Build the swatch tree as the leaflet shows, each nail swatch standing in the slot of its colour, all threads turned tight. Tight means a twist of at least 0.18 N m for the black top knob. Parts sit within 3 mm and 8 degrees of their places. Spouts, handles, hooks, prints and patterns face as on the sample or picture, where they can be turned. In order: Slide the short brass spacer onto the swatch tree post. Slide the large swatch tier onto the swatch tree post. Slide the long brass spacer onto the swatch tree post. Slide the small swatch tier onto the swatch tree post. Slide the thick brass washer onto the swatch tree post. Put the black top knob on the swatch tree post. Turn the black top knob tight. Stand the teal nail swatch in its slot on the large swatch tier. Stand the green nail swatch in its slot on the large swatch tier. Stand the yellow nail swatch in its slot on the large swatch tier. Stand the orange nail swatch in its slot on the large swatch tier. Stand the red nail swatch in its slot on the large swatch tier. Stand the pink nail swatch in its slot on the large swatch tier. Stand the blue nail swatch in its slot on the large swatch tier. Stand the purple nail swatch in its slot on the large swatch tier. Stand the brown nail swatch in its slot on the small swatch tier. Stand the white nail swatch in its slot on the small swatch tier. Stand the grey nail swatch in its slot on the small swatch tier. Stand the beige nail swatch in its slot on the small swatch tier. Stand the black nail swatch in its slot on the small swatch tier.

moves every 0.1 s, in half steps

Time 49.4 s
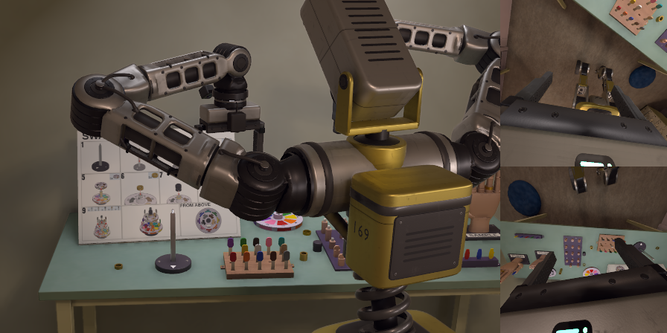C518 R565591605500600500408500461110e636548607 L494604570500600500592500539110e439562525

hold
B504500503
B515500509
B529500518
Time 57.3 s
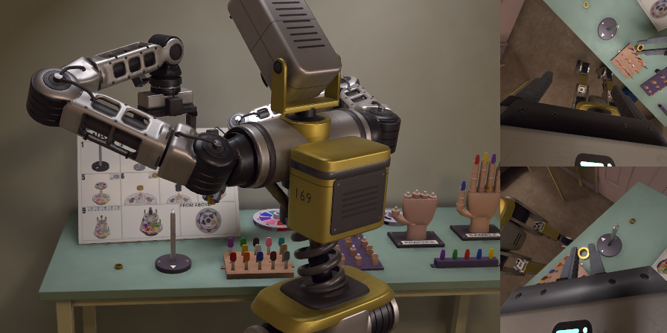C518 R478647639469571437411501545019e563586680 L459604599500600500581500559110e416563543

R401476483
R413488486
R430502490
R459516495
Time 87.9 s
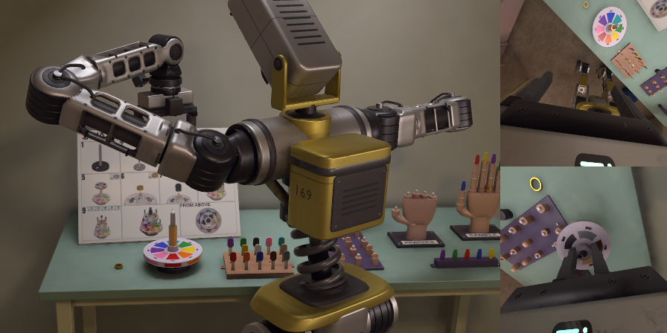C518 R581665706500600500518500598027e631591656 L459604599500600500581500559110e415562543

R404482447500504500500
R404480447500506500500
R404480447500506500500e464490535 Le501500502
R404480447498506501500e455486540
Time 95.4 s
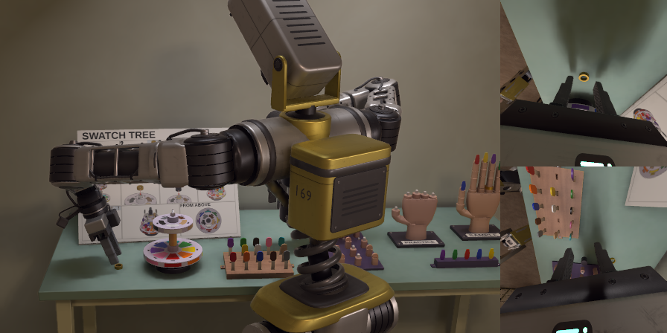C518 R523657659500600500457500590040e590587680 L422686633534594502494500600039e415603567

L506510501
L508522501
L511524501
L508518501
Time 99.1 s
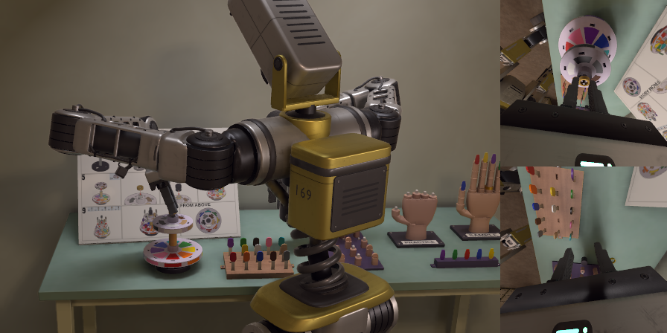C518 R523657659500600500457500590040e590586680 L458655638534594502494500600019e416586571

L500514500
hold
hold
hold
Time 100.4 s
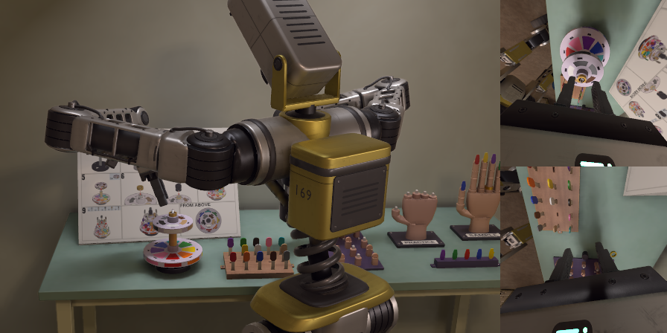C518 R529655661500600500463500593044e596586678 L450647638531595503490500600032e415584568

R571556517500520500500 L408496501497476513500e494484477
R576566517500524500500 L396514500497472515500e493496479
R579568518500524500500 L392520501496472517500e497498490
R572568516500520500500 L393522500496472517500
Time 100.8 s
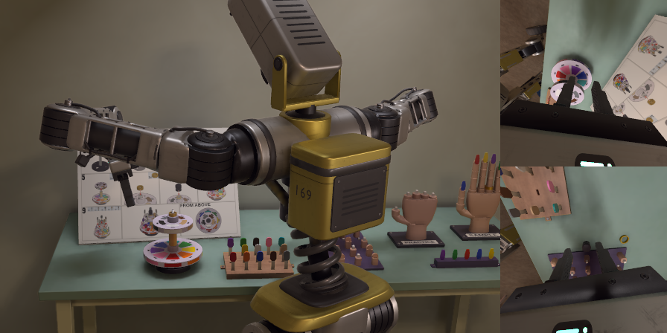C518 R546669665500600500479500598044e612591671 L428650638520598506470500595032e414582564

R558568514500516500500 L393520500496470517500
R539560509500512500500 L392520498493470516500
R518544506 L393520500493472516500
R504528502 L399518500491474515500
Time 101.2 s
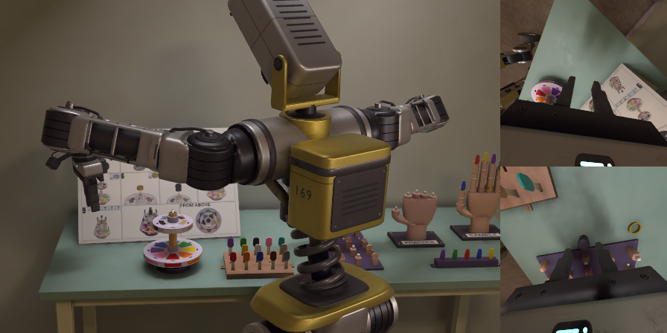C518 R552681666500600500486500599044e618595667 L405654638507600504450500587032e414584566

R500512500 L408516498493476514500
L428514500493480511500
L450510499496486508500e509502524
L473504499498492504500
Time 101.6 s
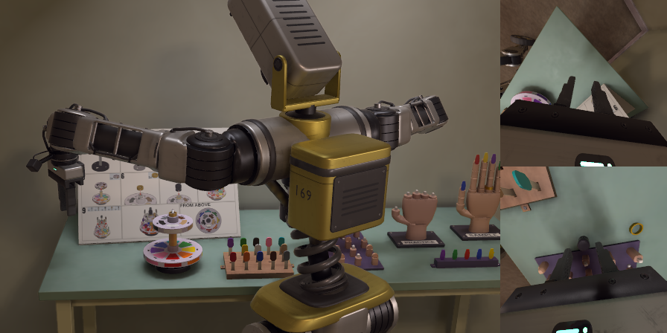C518 R553681666500600500486500599044e618595667 L391657637501600500439500579032e416586571

L489500499
hold
hold
hold
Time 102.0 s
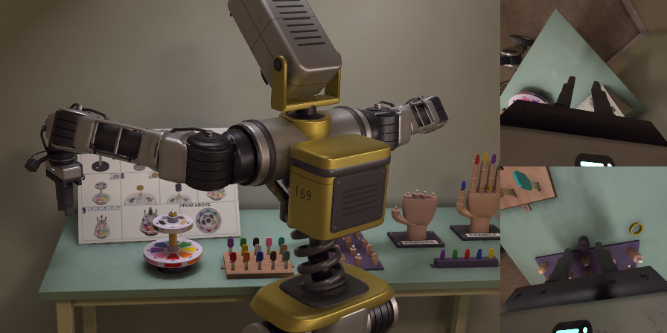C518 R553681666500600500485500599044e618595667 L391657637500600500439500579032e416586572

R500516500e492498506
R500534500e483502511
R500538500
R500532500
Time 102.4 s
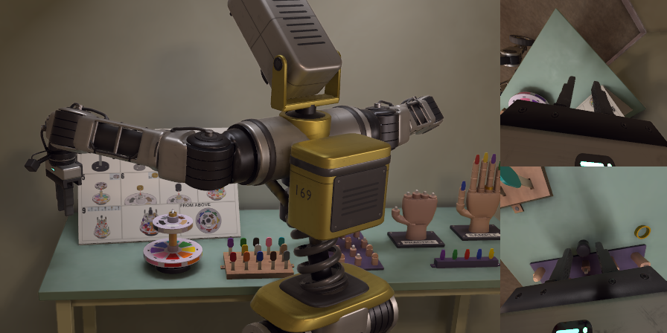C518 R553688666500600500486500599044e615596669 L391657637500600500439500579032e416586572

R500518500
R500508500500500500474
hold
hold
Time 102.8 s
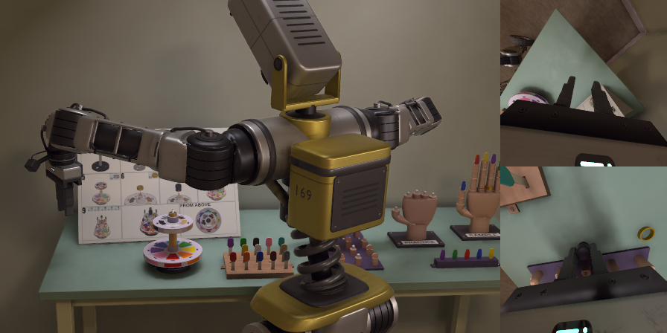C518 R553689666500600500486500599024e614597669 L391657637500600500439500579032e416586572

hold
R500494500
R497474500500498500500
R489454499500492500500
R465446498500474500500
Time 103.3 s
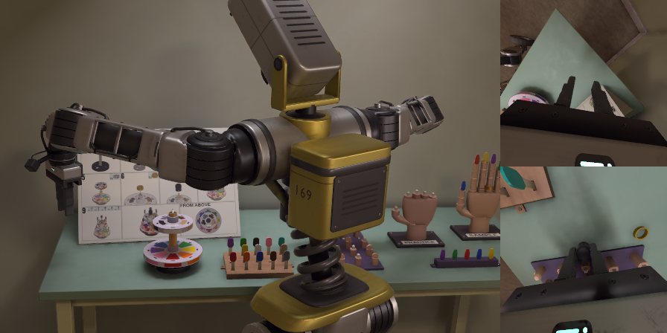C518 R552684666500600500483500599024e615595669 L391657637500600500439500579032e416586572

R441448494500456500500
R422456494500442500500 L498500501
R413462492500436500500
R410464491500434500500e407480538
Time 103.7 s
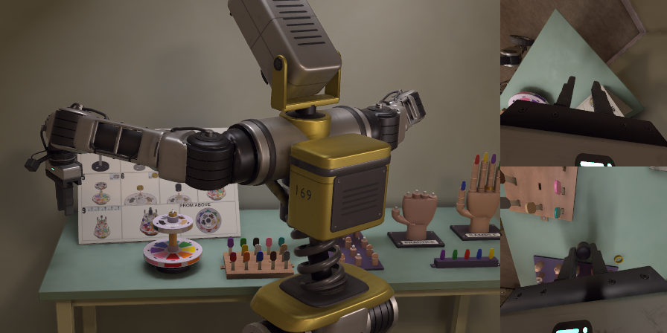C518 R536674665500600500446500584024e603593676 L391657637500600500439500579032e416586572

R411464490500434500500
R413464489500434500500
R413466486500434500500
R414466483500434500500
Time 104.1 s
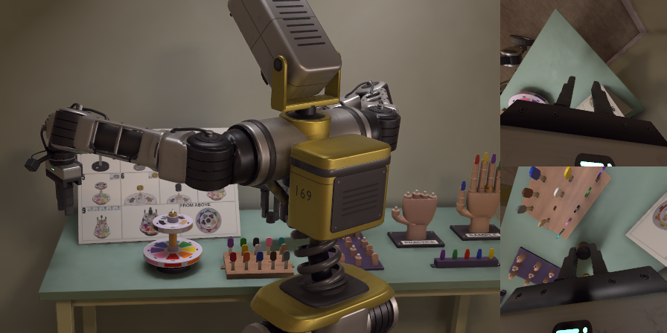C518 R517667662500600500413500549024e583589681 L391657637500600500439500579032e416586572

R414466480501434502500
R416464476500434503500
R417464475500434500500
R417464472500434500500e417480488
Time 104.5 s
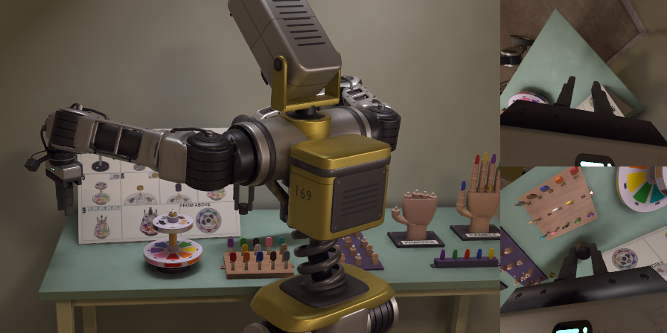C518 R499659657500600500400500502024e565586681 L391657637500600500439500579032e416586572

R418466469500432500500e418480482
R418466466500432500500
R420464465501434502500
R420464462500434503500
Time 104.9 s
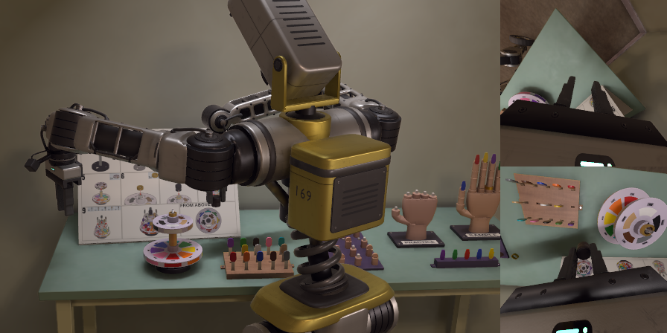C518 R481652650500600500411500454024e547583676 L391657637500600500439500579032e416586572

R420466460498434501500
R422466458500434500500
R426468460500436500500
R436480467501444502500
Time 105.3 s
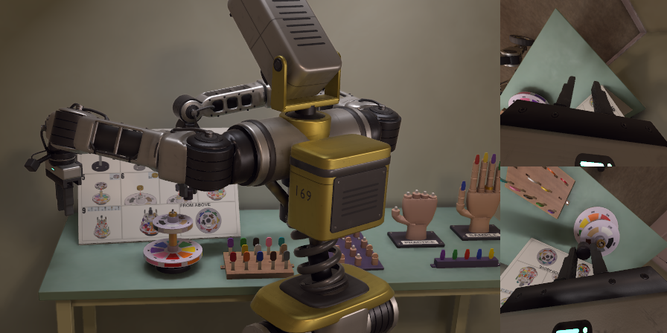C518 R465644642500600500443500418024e532582667 L391657637500600500439500579032e416586572

R450498474501458502500
R472516484500474500500
R486526493500488500500
R497520500
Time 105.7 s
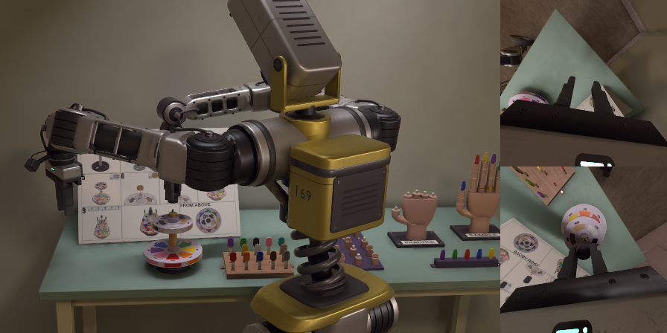C518 R457646638500600500463500407024e525584662 L391657637500600500439500579032e416586572

hold
R500500500
hold
R500500500
R500506500
R500514500501500502500
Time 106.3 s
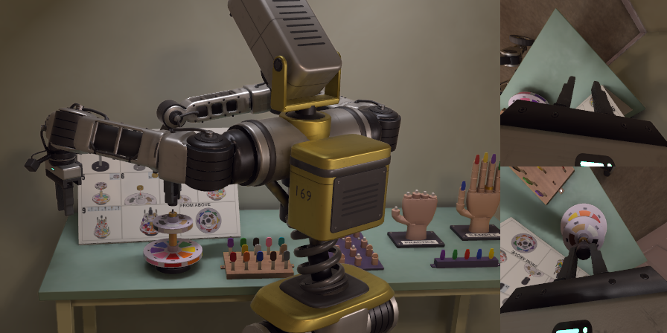C518 R457648638500600500463500407024e525585662 L391657637500600500439500579032e416586572

R500518500
R500516500
R500514500
R500514500
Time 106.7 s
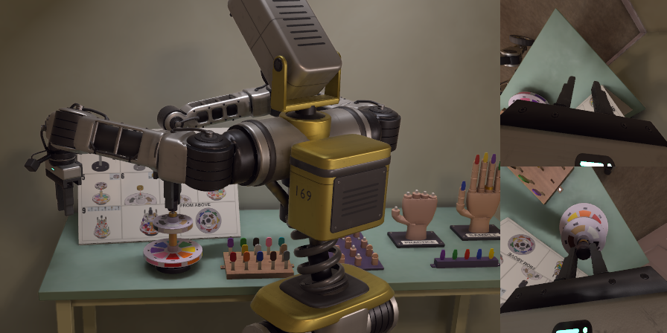C518 R457651638499600501463500407024e525586662 L391657637500600500439500579032e416586572

hold
hold
hold
R500500500500524500500
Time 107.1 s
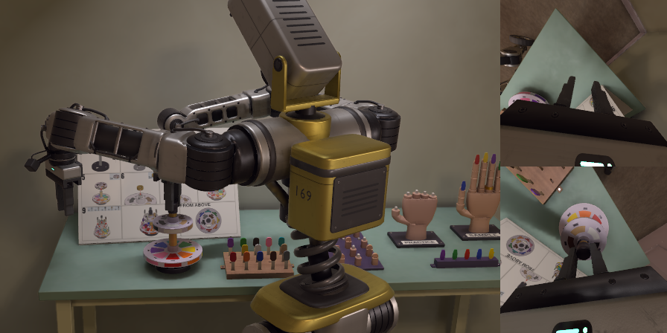C518 R457652638499600500463500407024e525587662 L391657637500600500439500579032e416586572

R500502500499552498500
R500502500499584498500
R500502500499606498500
R500502500500616500500e497488497
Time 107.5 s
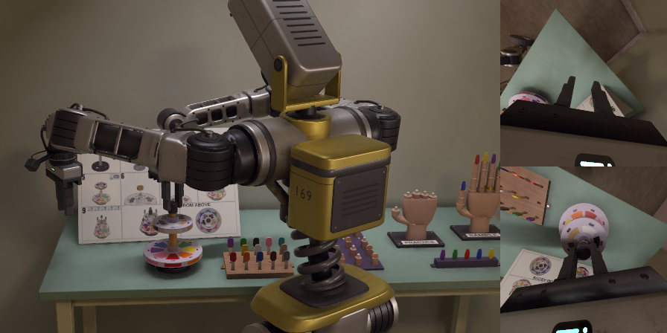C518 R457652638500600500419500442024e524586662 L391657637500600500439500579032e416586572

R500502500500618500500
R500502500498618501500
R499502498498620501500
R499502498500620500500
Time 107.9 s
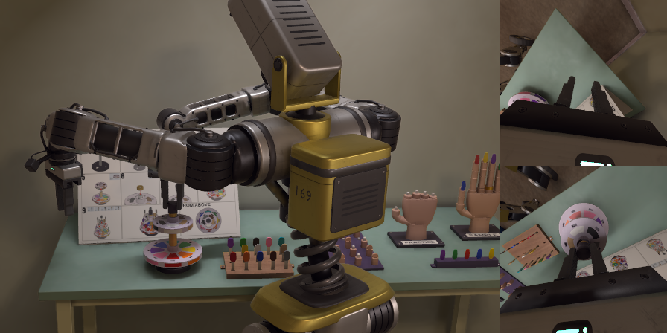C518 R457652638500600500403500525024e524584662 L391657637500600500439500579032e416586572

R499502498500618500500
R499502498500618500500
R499502498500620500500
R499502498500620500500
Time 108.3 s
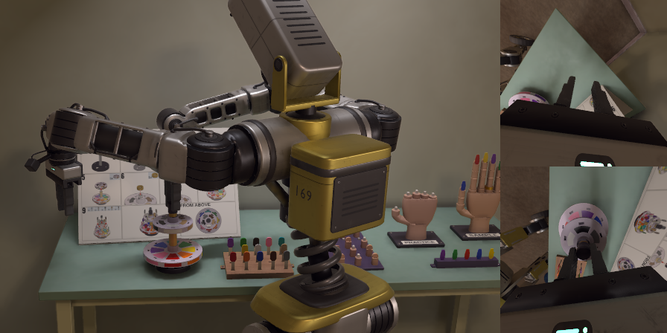C518 R457652638500600500457500591024e524583661 L391657637500600500439500579032e416586572

R499502498500618500500
R499502498500618500500e499484496
R500502500501618502500
R500502500500618500500
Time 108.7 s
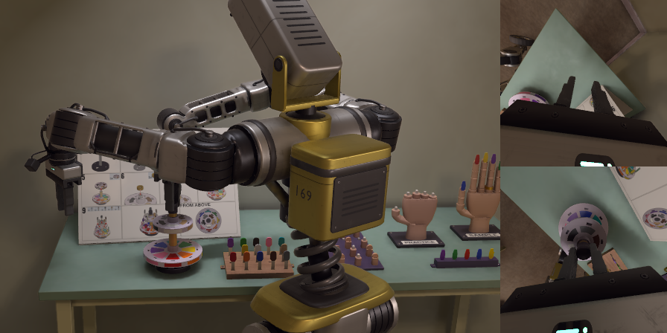C518 R457652638500600500542500591024e524580661 L391657637500600500439500579032e416586572

R500502500500620500500
R500502500500620500500
R500502500500618500500
R500502500500618500500
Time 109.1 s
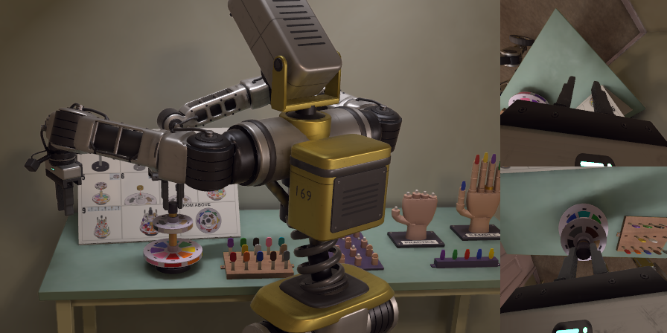C518 R457652638500600500597500526024e523578660 L391657637500600500439500579032e416586572

R500502500500620500500
R500502500500620500500
R500502500500614500500
R500502500500594500500
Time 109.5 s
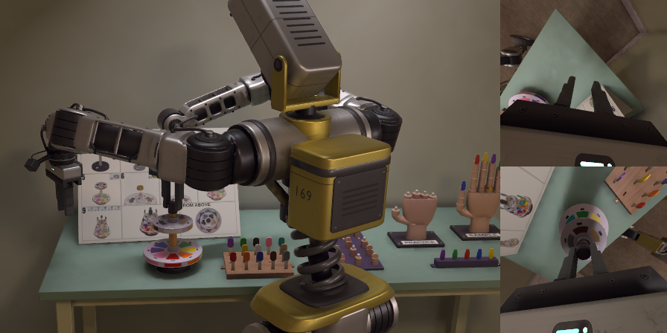C518 R457652638500600500582500443024e523575659 L391657637500600500439500579032e416586572

R500502500500568500500
R500502500500538500500
hold
hold
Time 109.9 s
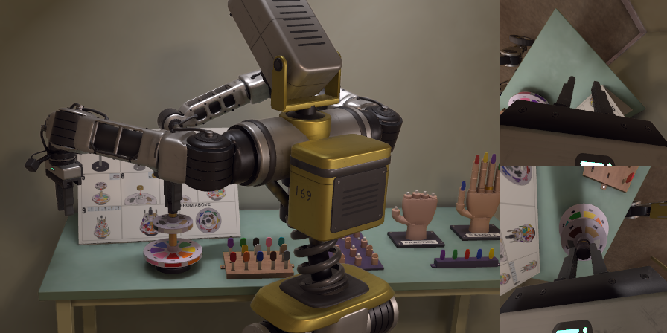C518 R457652638500600500559500419024e523573658 L391657637500600500439500579032e416586572

hold
R500502500500500500510
hold
hold
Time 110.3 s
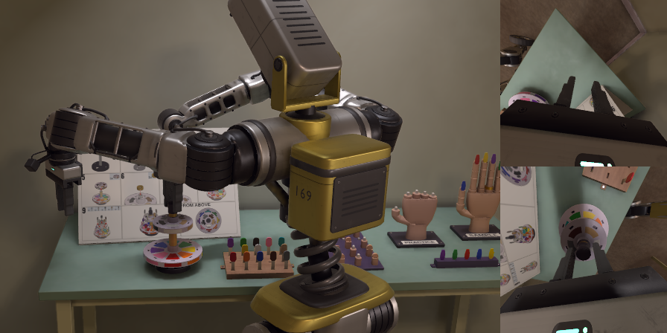C518 R457653638500600500559500419034e522573658 L391657637500600500439500579032e416586572

R500500500500498500500
R500500500500486500500
R500498500500462500500
R500498500500432500500
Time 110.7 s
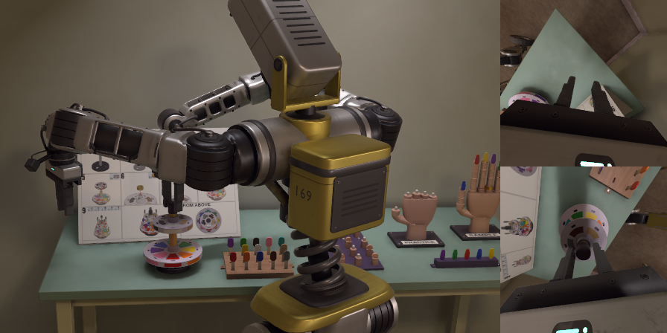C518 R457652638500600500573500432034e523574658 L391657637500600500439500579032e416586572

R500498500500404500500
R500500500500388500500
R498500501500382500500
R500500500500380500500
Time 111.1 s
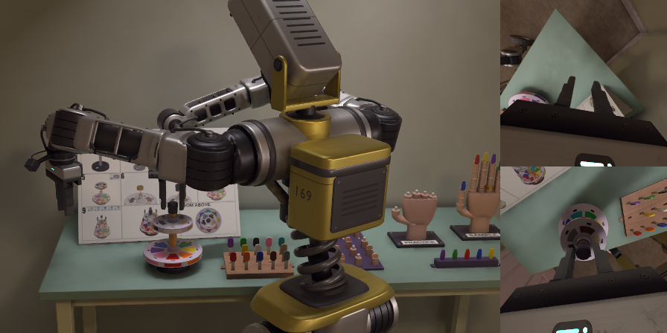C518 R457652638500600500600500507034e523577660 L391657637500600500439500579032e416586572

R500500500500380500500e504508505
R500500500500380500500
R500500500500380500500
R500500500500380500500
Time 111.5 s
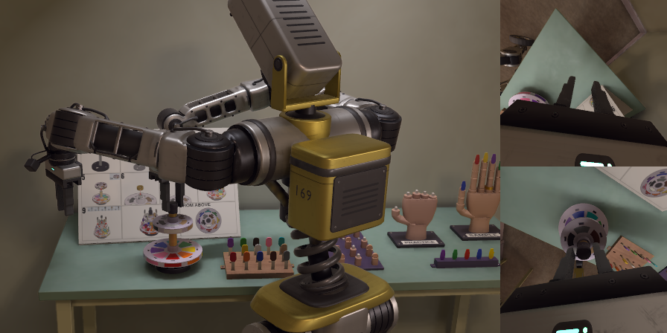C518 R457652638500600500557500582034e523580660 L391657637500600500439500579032e416586572

R500500500500380500500
R500500500500380500500
R500500500500380500500
R500500500500380500500
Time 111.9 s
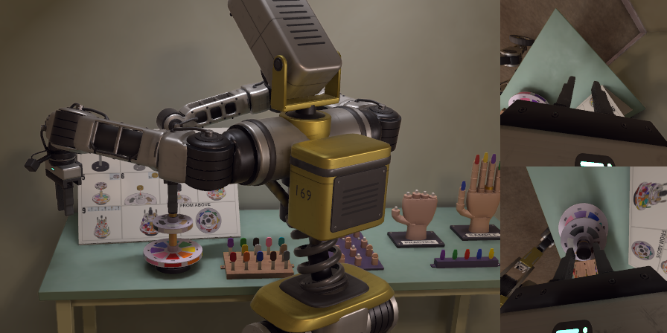C518 R457652638500600500473500596034e524582661 L391657637500600500439500579032e416586572

R500502500498380501500
R498500501498380501500
R500500500500380500500
R500500500500380500500
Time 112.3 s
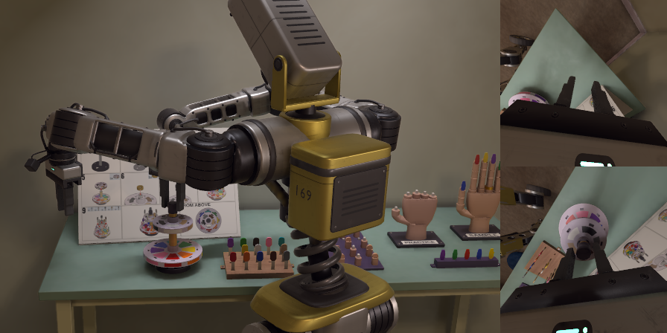C518 R457652638500600500408500540034e524585662 L391657637500600500439500579032e416586572

R500500500500380500500
R500500500500380500500e500502500
R500500500500380500500
R500500500500380500500
